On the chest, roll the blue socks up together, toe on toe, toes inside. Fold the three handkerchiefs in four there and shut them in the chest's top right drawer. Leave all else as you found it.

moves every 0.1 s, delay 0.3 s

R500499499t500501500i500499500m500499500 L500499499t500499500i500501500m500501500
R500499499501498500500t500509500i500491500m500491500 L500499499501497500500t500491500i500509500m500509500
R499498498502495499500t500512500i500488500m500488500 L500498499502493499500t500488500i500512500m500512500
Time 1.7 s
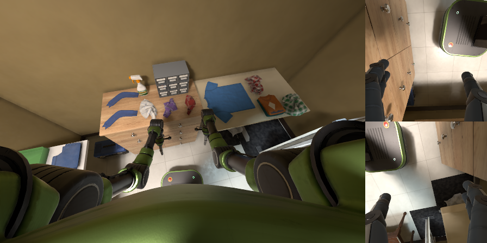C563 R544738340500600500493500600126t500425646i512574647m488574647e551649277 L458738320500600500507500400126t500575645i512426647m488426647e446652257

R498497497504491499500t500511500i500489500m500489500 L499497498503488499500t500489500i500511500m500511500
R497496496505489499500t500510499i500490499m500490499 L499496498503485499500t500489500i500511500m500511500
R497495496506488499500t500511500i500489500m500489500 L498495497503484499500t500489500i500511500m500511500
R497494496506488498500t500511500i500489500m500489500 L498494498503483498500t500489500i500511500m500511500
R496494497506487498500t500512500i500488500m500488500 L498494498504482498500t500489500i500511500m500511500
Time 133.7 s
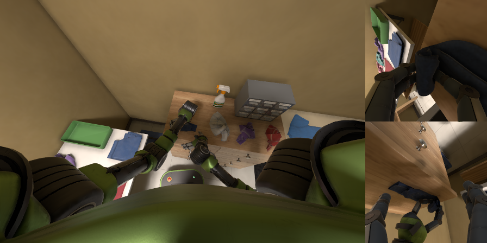C563 R515693315467585542424503435126t500425645i512574646m488574647e583645221 L483704344431570484569571515022t500520645i512481647m488481647e465644277

L503498500505500482500t500503500
L503498500504500484500
L502497500503500486500t500501500
L501497500503500488500
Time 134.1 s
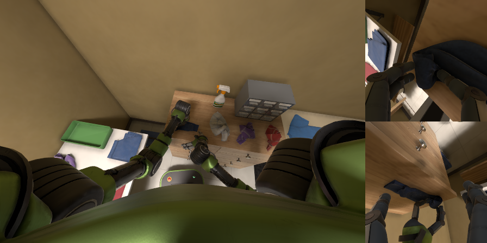C563 R515693315468585542424503435126t500425645i512574646m488574647e583645222 L485703344448585488583553519040t500529645i512472647m488472647e460647272

L500498499502500491500
hold
L499499499501500497500
hold
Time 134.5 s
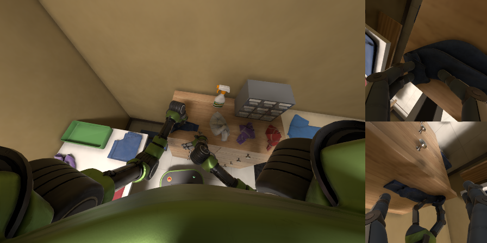C563 R515693315468585542424503435126t500425645i512574646m488574647e583645222 L486703345462592491590539520042t500530645i512471647m488471647e456649268

hold
hold
hold
hold
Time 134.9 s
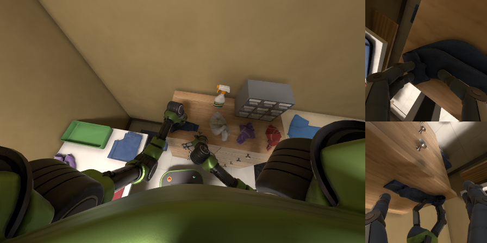C563 R515693315468585542424503435126t500425645i512574646m488574647e583645222 L486703345465593492591536521042t500530645i512471647m488471647e454650267

L499498499502499493500
L498496499504498485500
L497494499505496479500
L496493500506495476500
L496493500507493476500
L496494500507492478500
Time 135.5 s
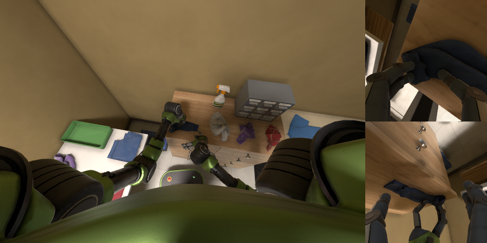C563 R515693315467585542424503435126t500425645i512574646m488574647e583645222 L486703345473596494594527522042t500530645i512471647m488471647e453650265

L497495500505493485500
hold
hold
hold
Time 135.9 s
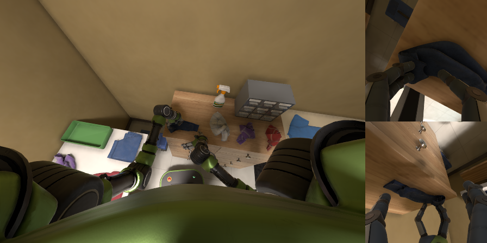C563 R516693315468585542424503435126t500425645i512574646m488574647e584645222 L486701345499600500595501530042t500530645i512471647m488471647e448652258

hold
hold
L497499499501497497500t500492500i500509500m500508500
L494499498502493494500t500498500i500502500m500502500
L490498496503490493500t500491498i500508498m500507499
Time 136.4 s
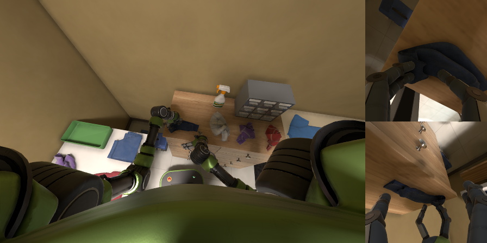C563 R515693315468585542424503435126t500425645i512574646m488574647e583645222 L486700345503600501594497533042t500530645i512471647m488471647e447653255

L489498495504489493500t500495500i500506500m500505500
L487499494504487494500i500505500
L487500493503485495500t500497501i500503501m500504501
L486501492501483498500t500495499i500504499m500504499
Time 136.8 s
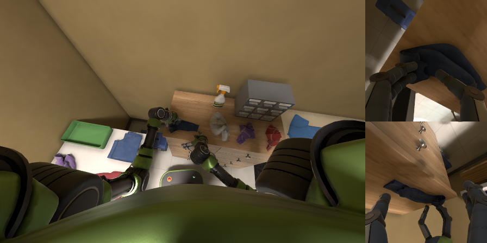C563 R515693315468585542424503435126t500425645i512574646m488574647e583645222 L484700345508600503592491539029t500524645i512478646m488477646e446653253

L486502491499483501500t500487496i500510497m500510497
L487503491498486504500t500500501i500501500m500501500
L489504491497488504500i500497501
L490505492500492501500t500506502
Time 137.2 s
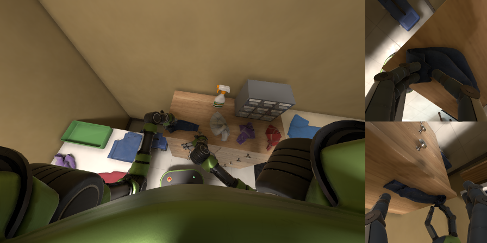C563 R516693315468585542424503435126t500425645i512574646m488574647e583645222 L480700343512599508584486553019t500518645i512483646m488482646e444654246

L491507491502494497500
L491508492506497493500i500499500
L492508493510498489500
L494508494512499486500
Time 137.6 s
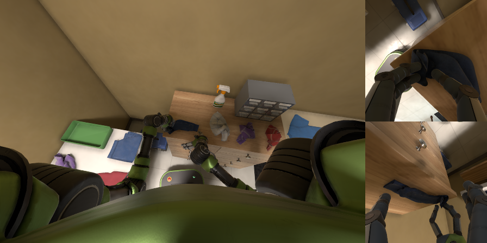C563 R515693315468585542424503435126t500425645i512574646m488574647e583645222 L476702341508599507576489564019t500519646i512482646m488483646e443654242

L495507495514500485500
L497506496515500484500
L497506497515500484500
L498504498511499488500
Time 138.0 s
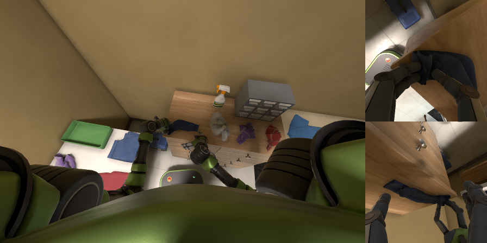C563 R516693315468585542424503435126t500425645i512574646m488574647e583645222 L474704339520597517573474563020t500519645i512482646m488482647e443654234

L499502500507499492500
Li500499501
Lm500498501
hold
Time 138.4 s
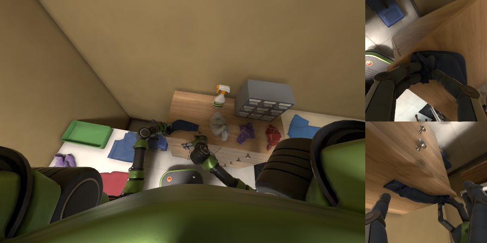C563 R516693315468585542424503435126t500425645i512574646m488574647e583645222 L474705339534589530567454558019t500519645i512483646m488483646e443653227

Li500498501m500497501
hold
hold
Li500497501m500496501
L501501500
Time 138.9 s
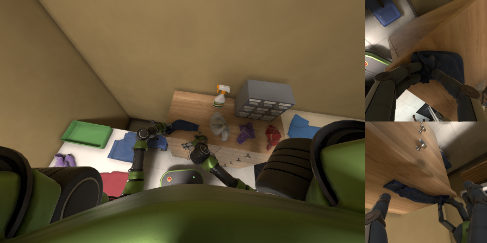C563 R516693315468585542424503435126t500425645i512574646m488574647e583645222 L474705339536587532566452558019t500519645i512483646m488483646e444653226

L503498502499500501500
L505495504498500502500i500497501m500496502
L508494506497500504500i500497501m500496502
L509495508496500505500
L510496509496501505500
L511497509496501505500i500501500
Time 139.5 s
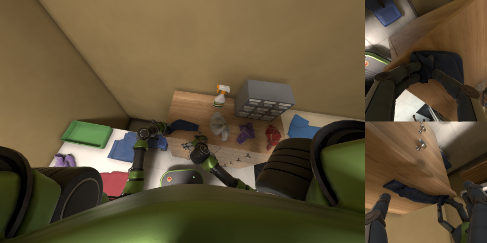C563 R516693315468585542424503435126t500425645i512574646m488574647e583645222 L475704340535588531566453558021t500519645i512481647m488481647e444653226

L512497510495501505500m500500499
L513497510495500505500m500502499
L513498510495500505500
L512498510496499505500
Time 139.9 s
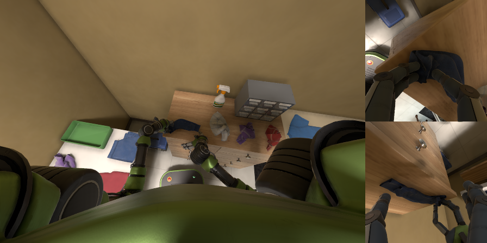C563 R516693315468585542424503435126t500425645i512574646m488574647e583645222 L478703343530591527569459560022t500519645i512481647m488479648e443653230

L512499509497500505500m500502500
L511499508497500504500
L511499507497500504500
L509499506497500503500
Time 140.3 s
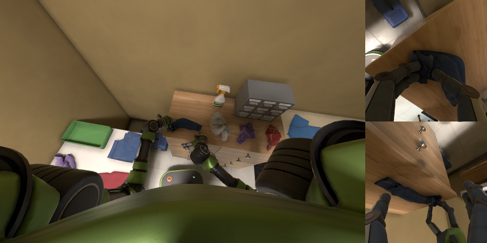C563 R516693315468585542424503435126t500425645i512574646m488574647e583645222 L482703346525594522571467562021t500519645i512481647m488481647e443654236

L506500504
hold
hold
hold
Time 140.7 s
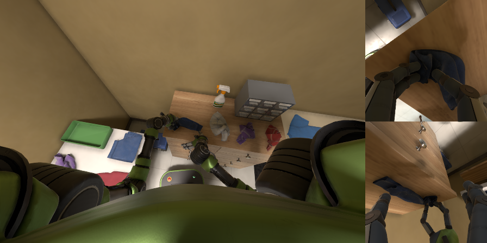C563 R515693315468585542424503435126t500425645i512574646m488574647e583645222 L485703348521596519572472563020t500519645i512481647m488482647e443654241

L501496499499500501500
L501492500498500502500
L502489501497500503500
L502487502497500504500
L502486501497500504500
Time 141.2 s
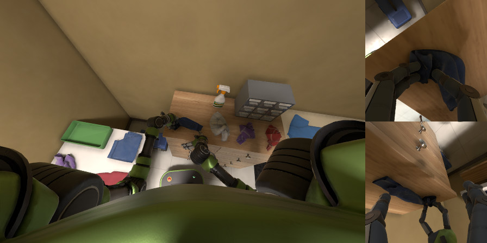C563 R516693315468585542424503435126t500425645i512574646m488574647e583645222 L485703348521596518573473563020t500519645i512481647m488482647e444654243

L501486501497500504500
L500486500497500504500
L500487500497500503500
hold
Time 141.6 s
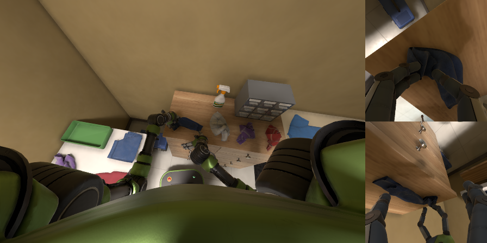C563 R515693315468585542424503435126t500425645i512574646m488574647e583645222 L486700349517597515574477564020t500519645i512481647m488482647e444654245

L500495499499500501500
hold
hold
hold
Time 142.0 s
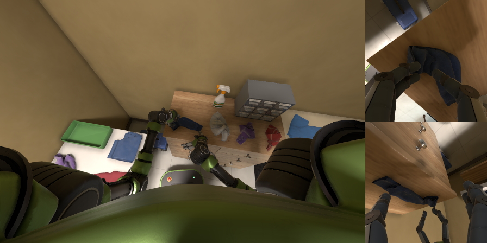C563 R515693315468585542424503435126t500425645i512574646m488574647e583645222 L486696349514598512574482564020t500519645i512481647m488482647e445654248

hold
hold
hold
hold
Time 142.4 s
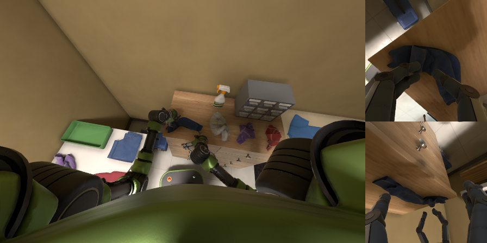C563 R515693315468585542424503435126t500425645i512574646m488574647e583645222 L486695349513598512574482564020t500519645i512481647m488482647e445654248

L503499501t500505500i500496500m500495500
L507499503t500513500i500488500m500487500
L510500505t500514500i500486500m500485500
L511500505
L511501506
L511501506
L510502506
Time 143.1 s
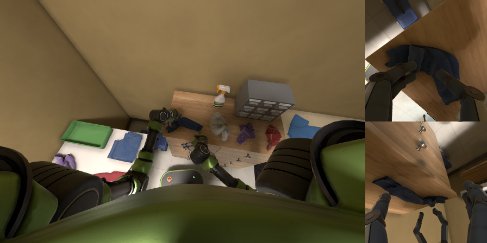C563 R516693315468585542424503435126t500425645i512574646m488574647e583645222 L488695350513598512574483564040t500530646i512472647m488472647e445654249

L509502505
L508503505
L508503504
L507504503
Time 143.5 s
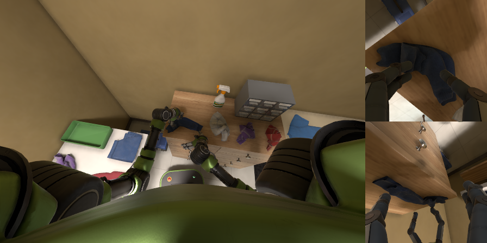C563 R515693315468585542424503435126t500425645i512574646m488574647e583645222 L491696352513598512574483564050t500534646i512467647m488467647e446653252

L506505503
L504506503
L503508502
L503509502
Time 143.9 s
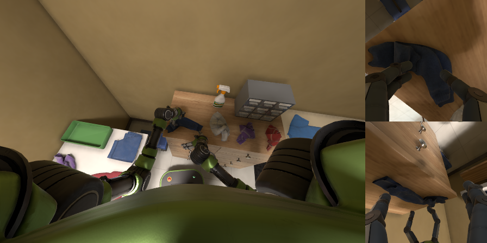C563 R515693315468585542424503435126t500425645i512574646m488574647e583645222 L494697354513598512574483564050t500534646i512467647m488467647e447653254

L503510501
L502510501
L501510500
L500507500
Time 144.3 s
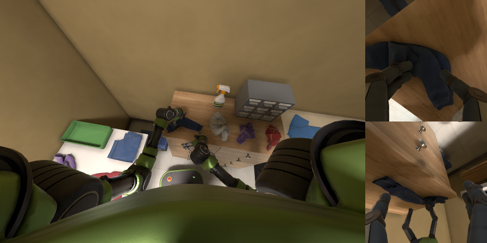C563 R515693315468585542424503435126t500425645i512574646m488574647e583645222 L495700355513598512574483565050t500534646i512467647m488467647e448653255

hold
hold
hold
hold
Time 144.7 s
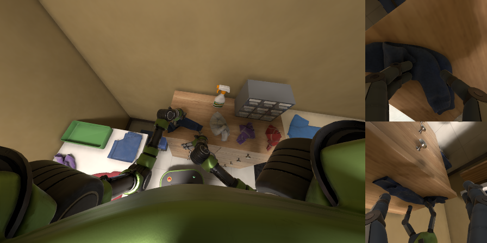C563 R515693315468585542424503435126t500425645i512574646m488574647e583645222 L496703355513598512574483564050t500534646i512467647m488467647e448653256

L496499496
L493499493
L489499491
L488499489
L486500488
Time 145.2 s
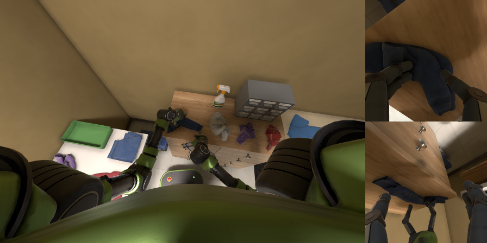C563 R515693315468585542424503435126t500425645i512574646m488574647e583645222 L495703355513598512574483564050t500534646i512467647m488467647e448653255

L486500488
L485500488
L485500488
L485500488
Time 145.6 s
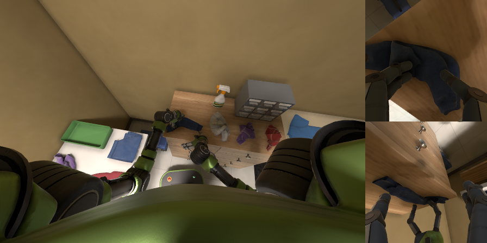C563 R515693315468585542424503435126t500425645i512574646m488574647e583645222 L491703352513598512574482564050t500534646i512467647m488467647e447653252

L486499488
L487499489
L488499490
L492500493
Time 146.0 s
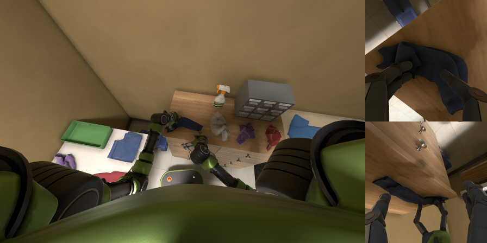C563 R515693315468585542424503435126t500425645i512574646m488574647e583645222 L487703349513598512574482564050t500534646i512467647m488467647e445654248

L495500495
hold
hold
hold
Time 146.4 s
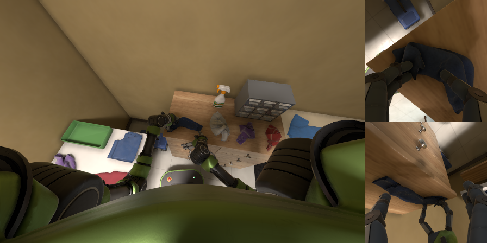C563 R516693315468585542424503435126t500425645i512574646m488574647e583645222 L483703346513598512574482564050t500534646i512467647m488467647e444654244

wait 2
L497499497t500503500i500497500m500497500
L493500495t500505500i500495500m500495500
L490500492
L488500491
L488500490
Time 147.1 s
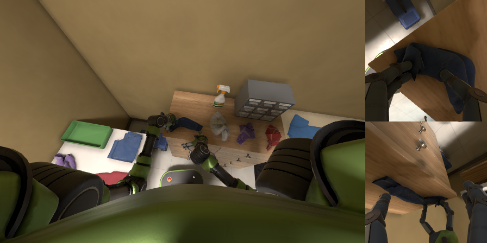C563 R515693315468585542424503435126t500425645i512574646m488574647e583645222 L483703346513598512574482564053t500535646i512466647m488465647e444654244

L487500489
L486499489
L485499488499500501500
L486498488
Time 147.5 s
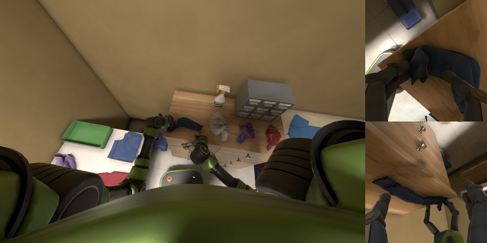C563 R516693315468585542424503435126t500425645i512574646m488574647e583645222 L479704343513598512574482564059t500539646i512462647m488462647e443654241

L487497490498500502500
L491494493498500503500
L495491496497500504500
L498488497496500504500
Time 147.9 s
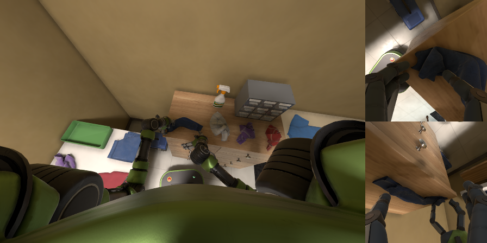C563 R516693315468585542424503435126t500425645i512574646m488574647e583645222 L475703340513599511574483565060t500539646i512462647m488462647e443654237

L499486499496500504500
L500488499
hold
hold
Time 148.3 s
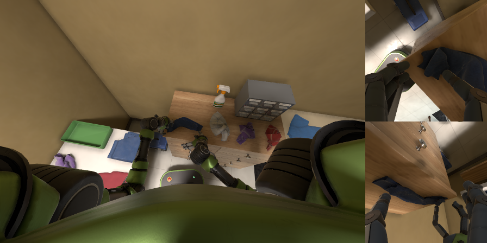C563 R516693315468585542424503435126t500425645i512574646m488574647e583645222 L473701338509599508575488565060t500539646i512462647m488462647e443654237

L500499499500500501500
hold
hold
hold
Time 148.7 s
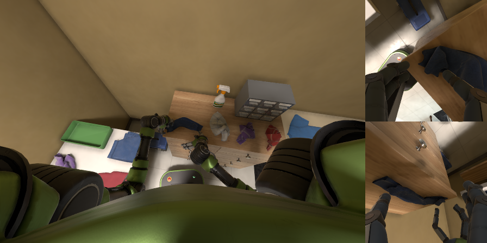C563 R515693315468585542424503435126t500425645i512574646m488574647e583645222 L473698338507600506575491565060t500539646i512462647m488462647e443654239

L506497504501502499500
L512494508502505497500
L518492512503507496500
L522493513503508496500
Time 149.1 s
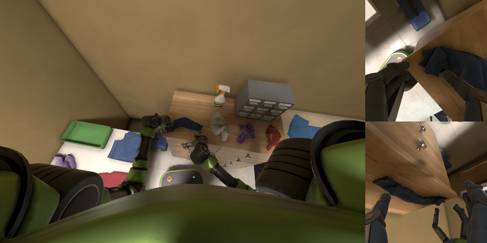C563 R516693315468585542424503435126t500425645i512574646m488574647e583645222 L473699338506600506575491565060t500539646i512462647m488462647e443654239

L525495514503509496500
L527497514503510496500
L529500514502512496500
L530503514502513497500
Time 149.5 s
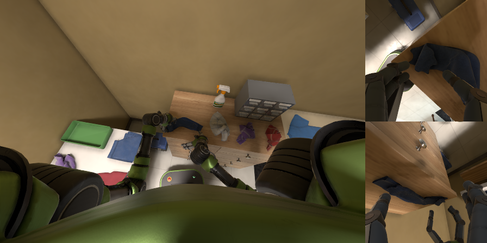C563 R516693315468585542424503435126t500425645i512574646m488574647e583645222 L479697342510599508579487559060t500539646i512462647m488462647e443654242

L529507513501514499500
L526510511500513499500
L519514507500510500500
L511516503
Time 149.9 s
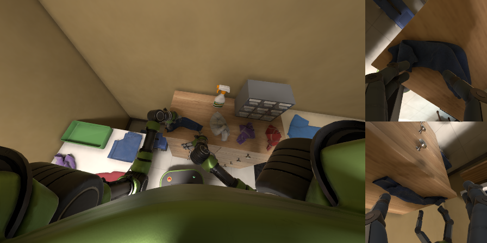C563 R516693315468585542424503435126t500425645i512574646m488574647e583645222 L488697347515599509586483548060t500539646i512462647m488462647e445654249

L505513500500503500500
hold
hold
L500501499
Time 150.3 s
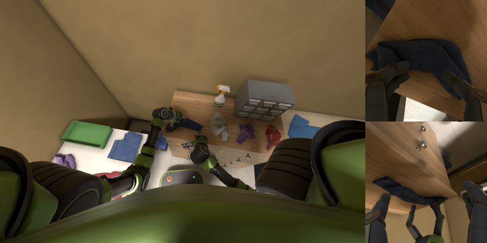C563 R515693315468585542424503435126t500425645i512574646m488574647e583645222 L494701349515599507590483539060t500539646i512462647m488462647e447653255

hold
hold
L499499498
L496499497
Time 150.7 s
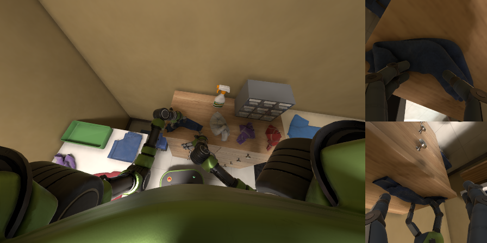C563 R516693315468585542424503435126t500425645i512574646m488574647e583645222 L494703349516599507591483539060t500539646i512462647m488462647e447653255

L493500496
L490500495
L488500495
L487500495
L487500495
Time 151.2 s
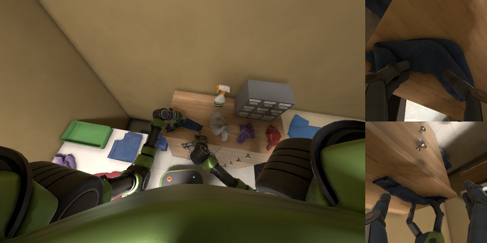C563 R515693315468585542424503435126t500425645i512574646m488574647e583645222 L493703349516599507591483538060t500539646i512462647m488462647e447653255

L486501494
L486501494
L485501494
L485500494
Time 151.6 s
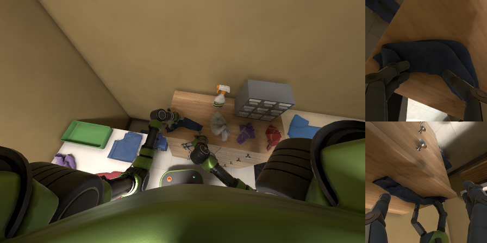C563 R515693315468585542424503435126t500425645i512574646m488574647e583645222 L490703347516599507591483539060t500539646i512462647m488462647e446653253

L485500494
L485501493
L485501493
L484501493
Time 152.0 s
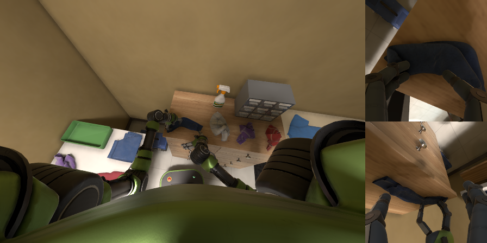C563 R515693315468585542424503435126t500425645i512574646m488574647e583645222 L485703346516599507591483539060t500539646i512462647m488462647e445653250

L484500493
L484500493
L484500494
L485500494
